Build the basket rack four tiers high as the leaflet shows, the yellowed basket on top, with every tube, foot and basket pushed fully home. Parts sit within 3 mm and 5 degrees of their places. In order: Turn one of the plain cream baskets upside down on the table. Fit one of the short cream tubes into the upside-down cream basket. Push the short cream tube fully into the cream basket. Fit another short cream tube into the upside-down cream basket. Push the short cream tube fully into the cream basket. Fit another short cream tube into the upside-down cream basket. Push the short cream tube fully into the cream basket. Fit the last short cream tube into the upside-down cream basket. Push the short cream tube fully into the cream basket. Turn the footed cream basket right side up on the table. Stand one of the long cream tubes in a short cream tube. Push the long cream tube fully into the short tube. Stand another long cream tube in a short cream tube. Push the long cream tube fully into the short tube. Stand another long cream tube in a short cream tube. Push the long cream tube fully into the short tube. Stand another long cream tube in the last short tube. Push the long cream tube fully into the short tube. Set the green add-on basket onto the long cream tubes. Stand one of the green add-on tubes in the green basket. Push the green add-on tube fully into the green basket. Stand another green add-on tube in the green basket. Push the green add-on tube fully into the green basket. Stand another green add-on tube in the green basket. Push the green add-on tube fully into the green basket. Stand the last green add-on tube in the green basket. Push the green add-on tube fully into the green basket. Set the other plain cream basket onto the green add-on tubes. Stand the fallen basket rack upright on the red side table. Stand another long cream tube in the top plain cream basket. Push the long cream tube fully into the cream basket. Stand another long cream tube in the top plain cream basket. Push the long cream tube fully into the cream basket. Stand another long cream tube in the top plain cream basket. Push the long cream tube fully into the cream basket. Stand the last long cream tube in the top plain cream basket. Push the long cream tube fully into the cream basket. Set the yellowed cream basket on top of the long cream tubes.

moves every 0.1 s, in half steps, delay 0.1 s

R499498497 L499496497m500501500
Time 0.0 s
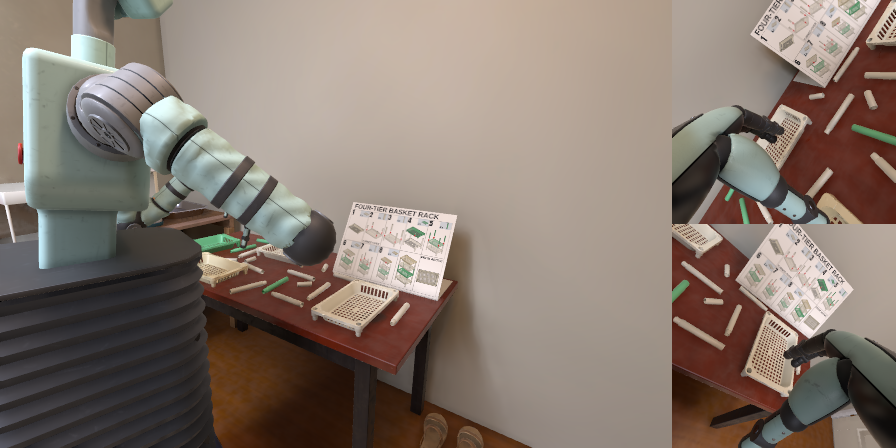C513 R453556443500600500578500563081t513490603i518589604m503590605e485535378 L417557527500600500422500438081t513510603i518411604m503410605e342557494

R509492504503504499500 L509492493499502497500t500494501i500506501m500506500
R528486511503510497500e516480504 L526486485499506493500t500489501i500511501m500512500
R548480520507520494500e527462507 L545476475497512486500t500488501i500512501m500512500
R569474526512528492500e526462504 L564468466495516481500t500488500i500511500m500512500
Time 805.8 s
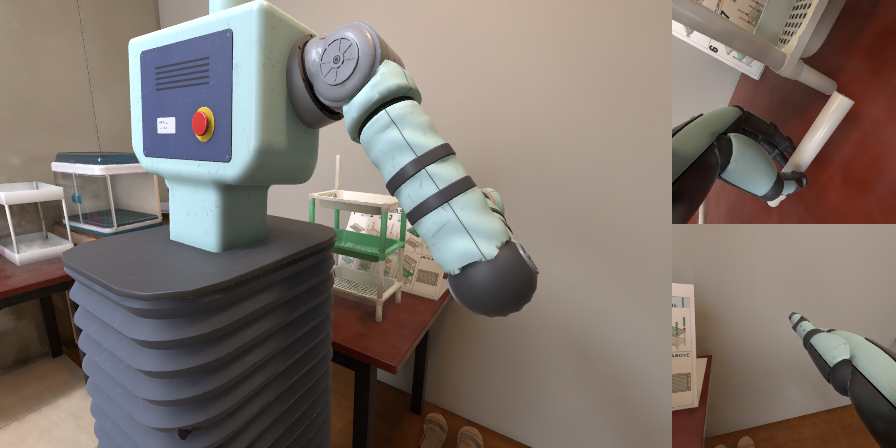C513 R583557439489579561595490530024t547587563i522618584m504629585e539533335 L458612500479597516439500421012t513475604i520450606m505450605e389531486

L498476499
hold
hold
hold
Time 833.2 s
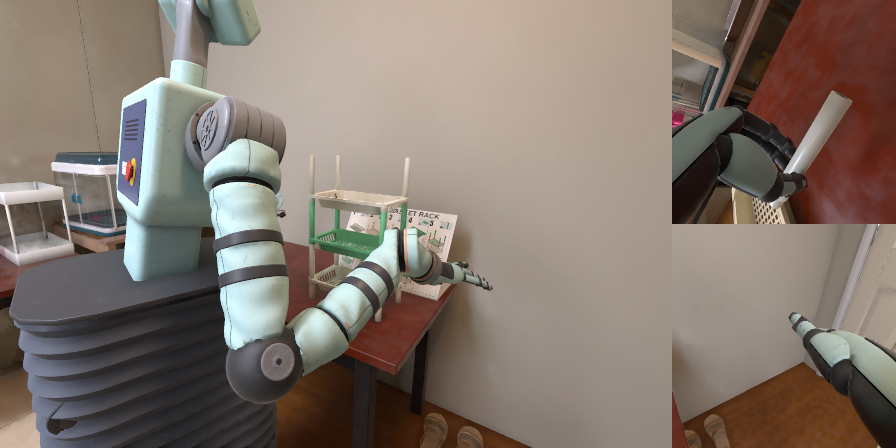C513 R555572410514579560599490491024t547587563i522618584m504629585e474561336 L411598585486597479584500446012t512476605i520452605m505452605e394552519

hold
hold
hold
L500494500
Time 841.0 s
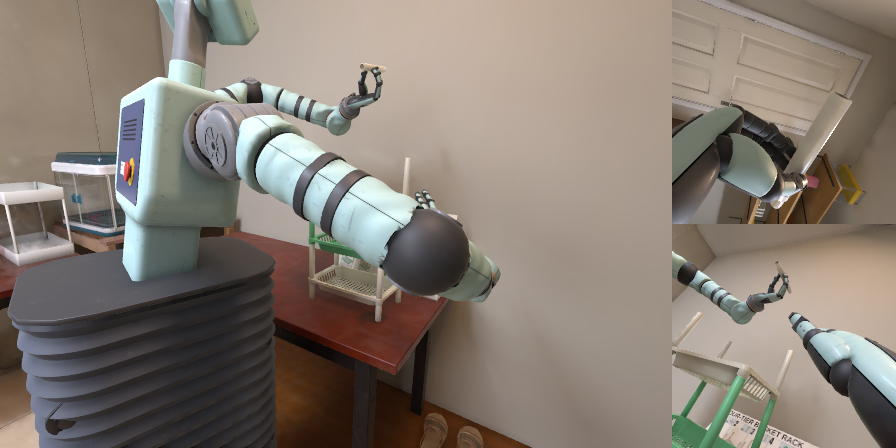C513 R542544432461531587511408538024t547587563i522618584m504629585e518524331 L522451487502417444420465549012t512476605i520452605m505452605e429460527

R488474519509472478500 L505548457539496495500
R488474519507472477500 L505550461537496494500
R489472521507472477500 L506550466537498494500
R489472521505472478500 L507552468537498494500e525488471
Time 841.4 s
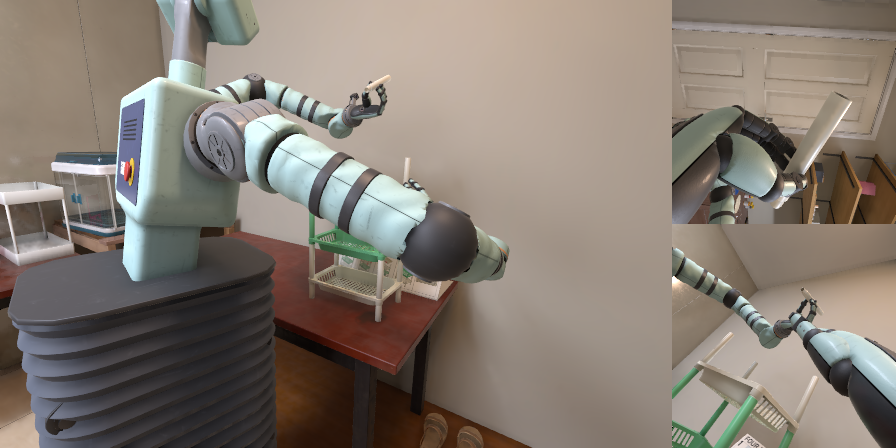C513 R539539436449533579487406531024t547587563i522618584m504629585e524524340 L524463477501437423417457535012t512476605i520452605m505452605e433457523

R487470521505470478500 L508554471536498491500
R487470521505470476500 L506554474536498491500
R488470523504470476500 L507554479536498491500
R486468523501470477500 L506556481538498492500
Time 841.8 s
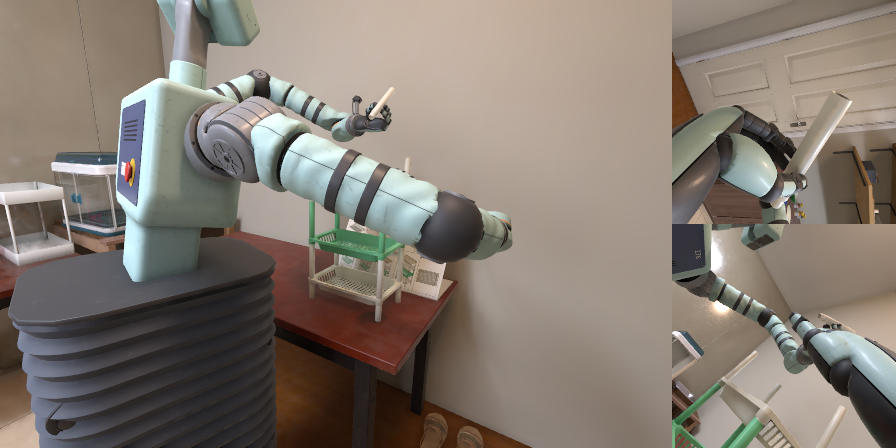C513 R537534440438540568464409522024t547587563i522618584m504629585e530522350 L526477470499461408414454521012t512476605i520452605m505452605e437455517

R486468523498472478500 L507556483538498492500
R486468524498472478500 L508556486536500491500
R483466525497470477500 L509558489536500491500e521512487
R483464525495470476500 L510558491537500489500e517514490
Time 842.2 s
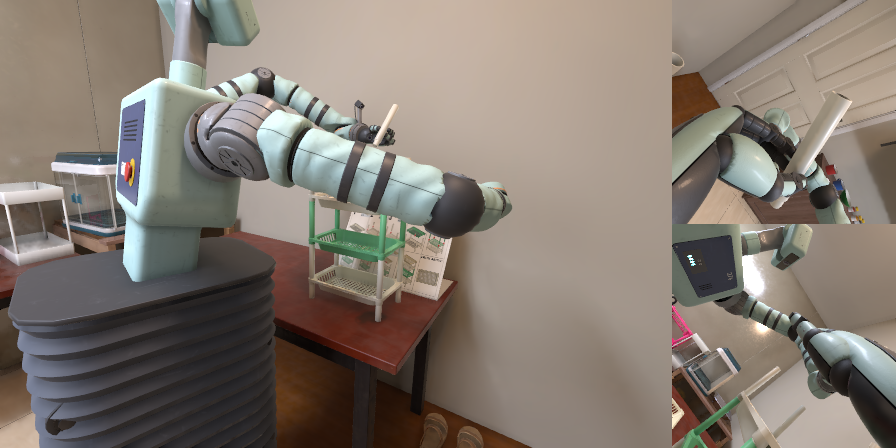C513 R534528445433552553445417511024t547587563i522618584m504629585e535517362 L529491467497488401411456508012t512476605i520452605m505452605e442454512

R482464527493472475500 L511556494537500489500e520516489
R482464527490474476500 L511560494536500491500t502484495m500509496e523518486
R480460528488474478500 L510558496534502490500
R479458530484476476500 L510558498530502491500
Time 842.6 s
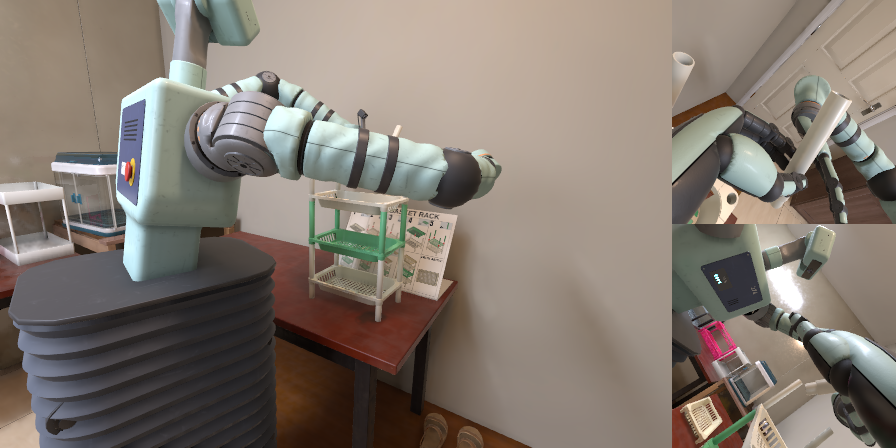C513 R531521450434567534430429503024t547587563i522618584m504629585e538509374 L532506465497515401408462497012t512476605i520452605m505452605e445457510

R477456534482480475500 L507554499522500494500
R474452537479484476500 L503548499515500495500
R474450537477488477500 L499534497510500498500
R475454535477492477500 L498520499
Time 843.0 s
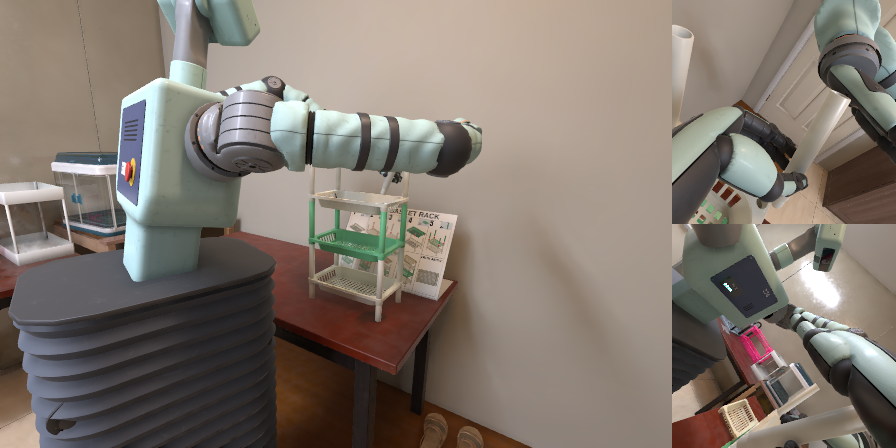C513 R527511458445583512417445501024t547587563i522618584m504629585e539495391 L534519465497531405406467493012t512476605i520451605m505452606e450462507

R479464526483498484500 L496508498
R485476515489500491500 L496500498
R491488507495500496500
R495494502499500497500
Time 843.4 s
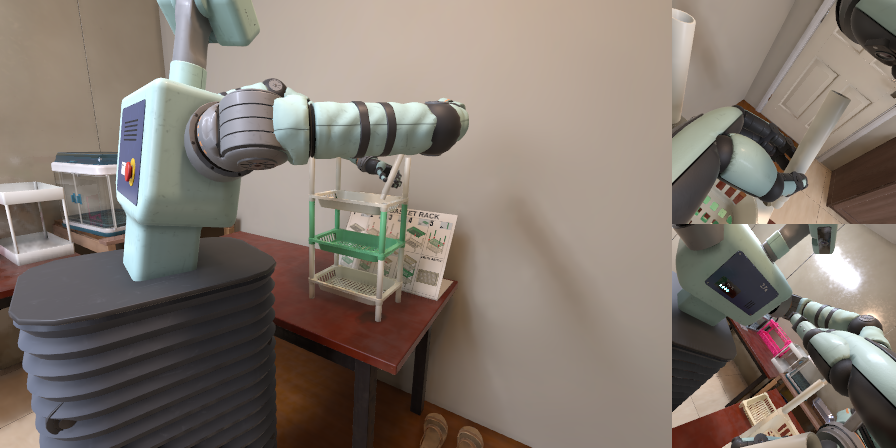C513 R524506462453588503412452505024t547587563i522618584m504629585e538490397 L534521465497531405406467492012t512476605i520451605m505452606e450462507

L498496499501500498500
hold
hold
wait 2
R494498498
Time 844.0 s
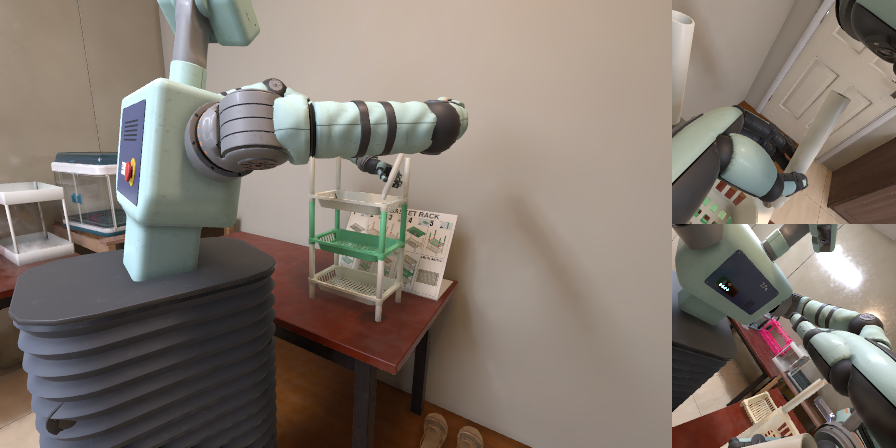C513 R524506462453588502412453505024t547587563i522618584m504629585e537489397 L534521465497532405406467492012t512476605i520451605m505452606e450462507

R493498497
hold
hold
hold
R496498500 L497506503499498502500
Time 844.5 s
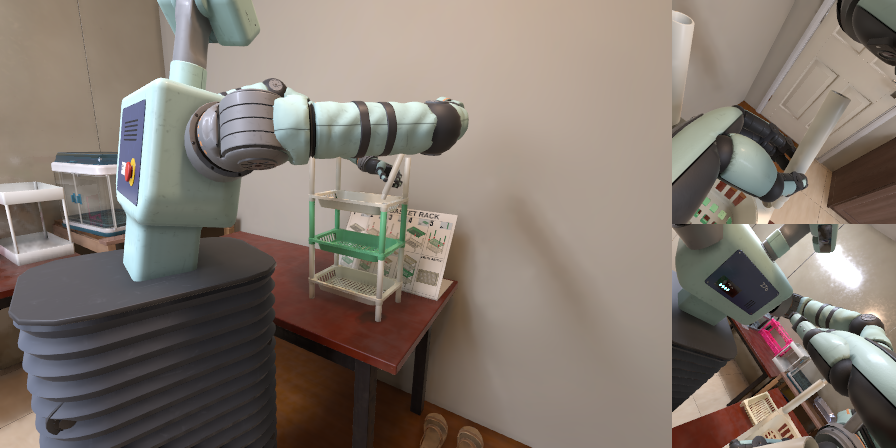C513 R524506462453588503412453505024t547587563i522618584m504629585e538489397 L534521465497532405406467492012t512476605i520451605m505452606e450462507

L498512506498496504500
L497512503
L497510501
L500504500
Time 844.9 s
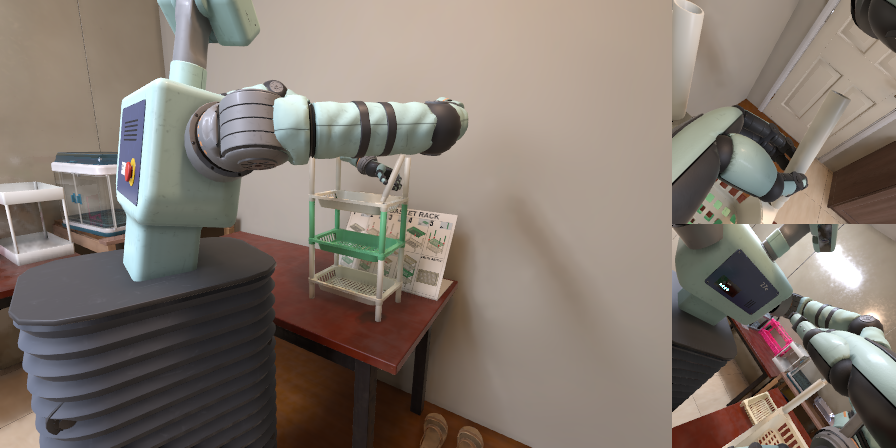C513 R524506462453588503412453505024t547587563i522618584m504629585e538489397 L535523466498531405406466491012t512476605i520451605m505452606e450464508

L502500501
R496502498 L502498501
R496510498 L502498501501500498500
R496516500 L496496498502500486500
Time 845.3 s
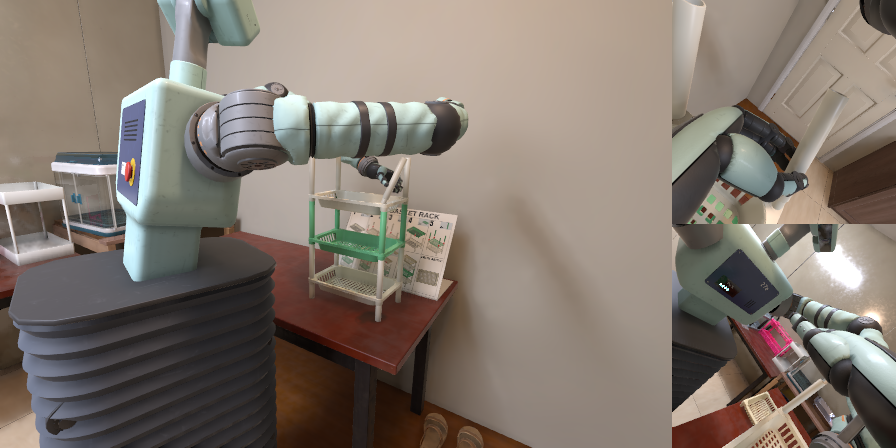C513 R524507462453588503412453505024t547587563i522618584m504629585e538490397 L535524466498531405406466491012t513476605i520451605m505453606e451465507

R496518500 L487494499503500473500
R495518502 L480494501503500467500
R495518502 L480494501503500467500
R496518500 L483498499502500468500
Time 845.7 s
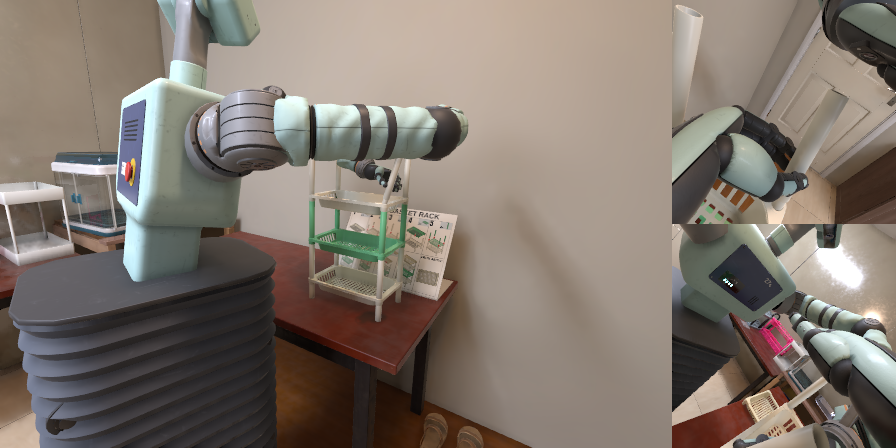C513 R524511462453588503412453505024t547587563i522618584m504629585e538492397 L534524466503533406402482490012t513476605i520451605m505453605e448467513

R496516498 L486500498501500472500
R498512499502500501500 L488500497501500483500
R498506499 L490500498499500491500
R496502498
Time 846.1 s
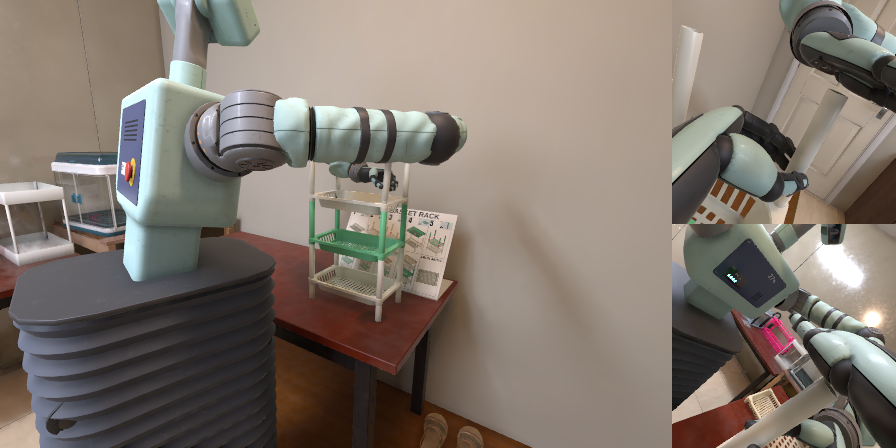C513 R524515463453588503412453505024t547587563i522618584m504629585e538494397 L532524466510533406401502490012t513476605i520451605m505453606e444473521

L496500498
hold
hold
R496502498 L496500500501500498500
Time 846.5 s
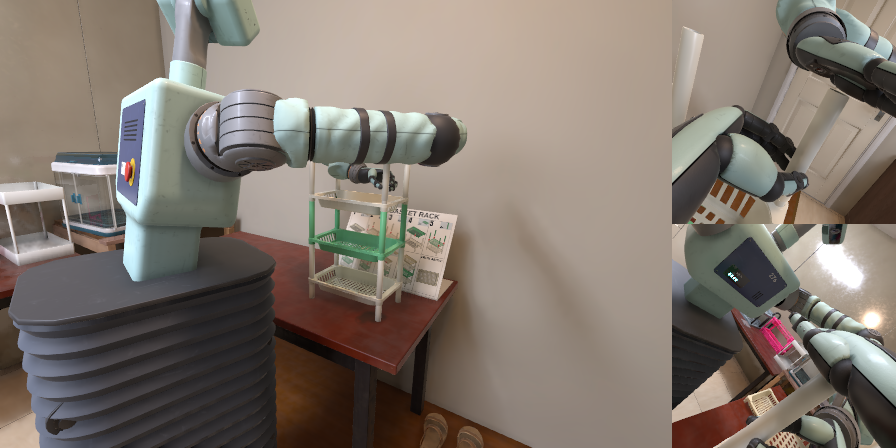C513 R524516463453588503412453505024t547587563i522618584m504629585e538494397 L531524466510532406401503490012t513476605i520451605m505453606e443475522

R496510498 L494500500500500496500t499484495
R496512500 L494498500500500494500
R496508500 L496500500500500496500
R498508499 L498502499
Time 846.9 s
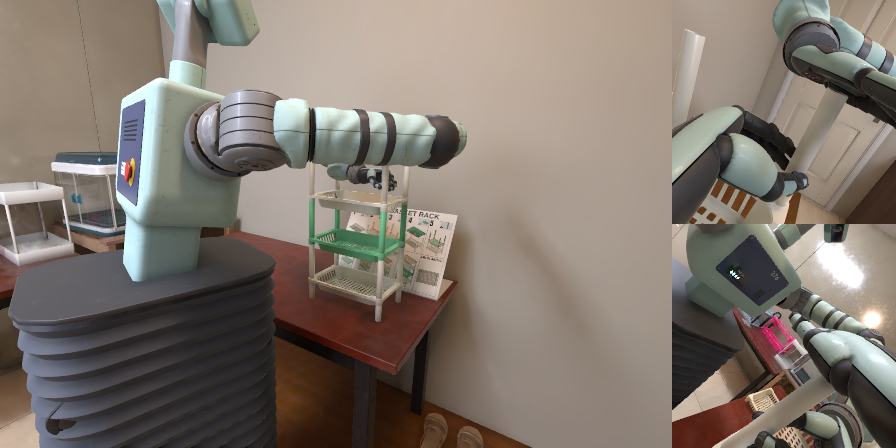C513 R524518463453588503412453505024t547587563i522618584m504629585e538495397 L531524466512532406401506490012t513476605i520451605m505453606e442476523

R500510500499500502500 L500504500
R502514501 L500506500
R502520501 L500510500
R500522500 L502512501
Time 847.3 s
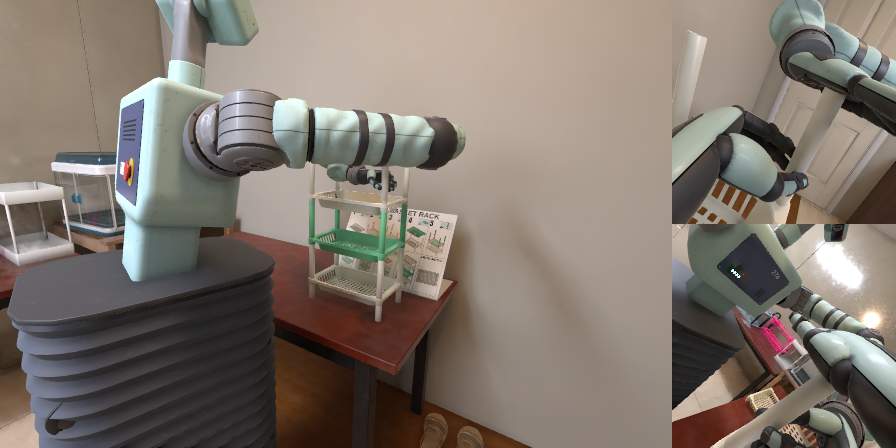C513 R524520463452588503412452505024t547587563i522618584m504629585e537496397 L531525466512532406401507490012t513476605i520451606m505453606e443477523

R500526500 L502514501
R504528502498500504500 L504514502
R506530502 L504512502
R504530502 L504510502t496485495
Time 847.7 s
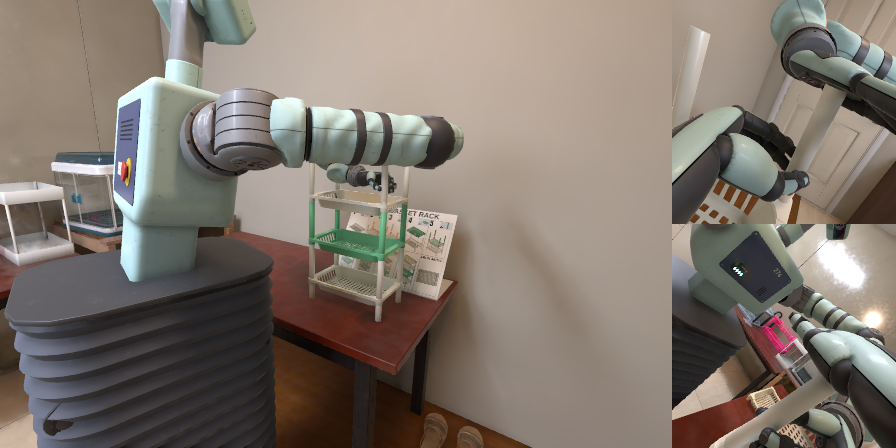C513 R524520463453588503412453504024t547587563i522618584m504629585e537496398 L531526466512532406401508490012t515476604i520451606m505453606e444479522

R503522499498502504500
R500522496
R500522494
R504522500
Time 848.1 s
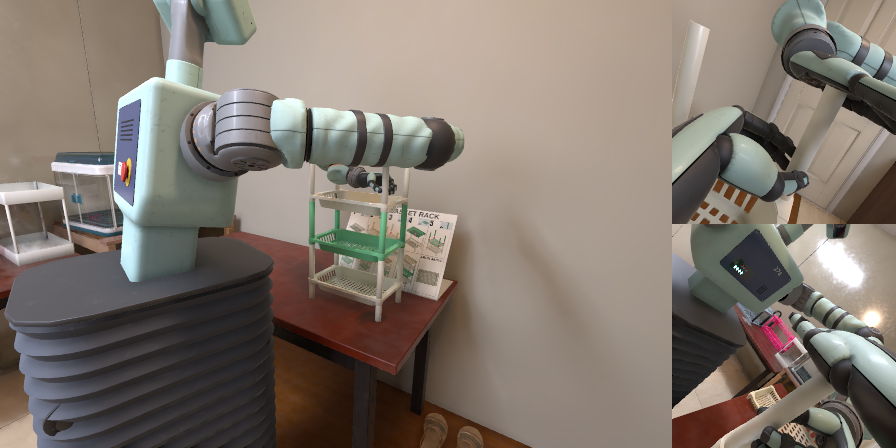C513 R525521463453588504412453505024t547587563i522618584m504629585e537497397 L531527466512532406401507490012t514476604i520451606m505453606e444479522

R508522508
R502522512
R494522510
R490522502
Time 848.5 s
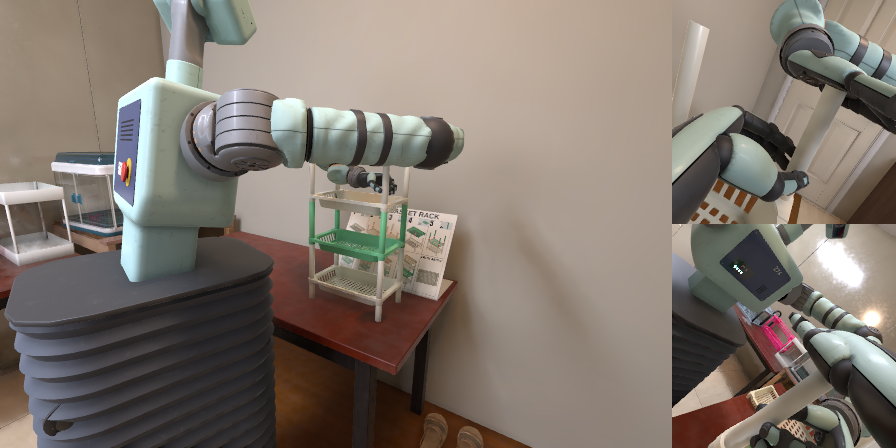C513 R525521463453588504412453505024t547587563i522618584m504629585e537496399 L531527466512532406401507490012t514476604i520451606m505452606e444479522

R493522497 L503504499500502500500
R499522497 Lt496485495
R503522499
hold
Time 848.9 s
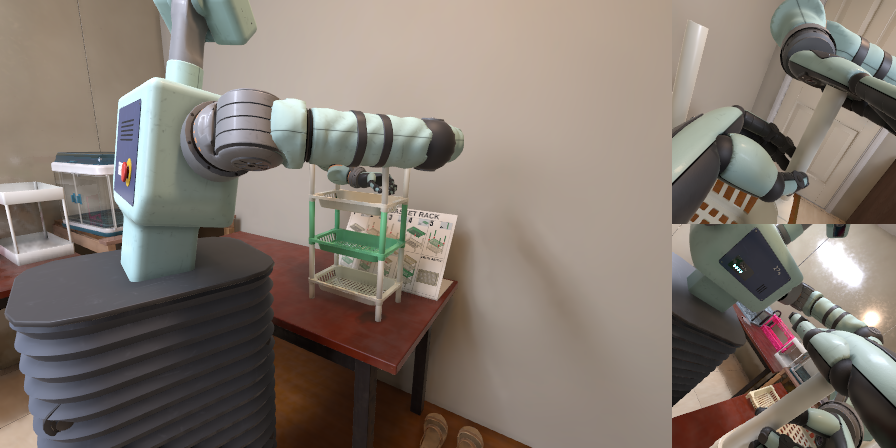C513 R524521463453588504412452505024t547587563i522618584m504629585e537497398 L531527466511532406401508491012t514476604i520451606m505453606e444479522

hold
L502500501500500500500
hold
hold
hold
L502500501
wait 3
L502500501
hold
hold
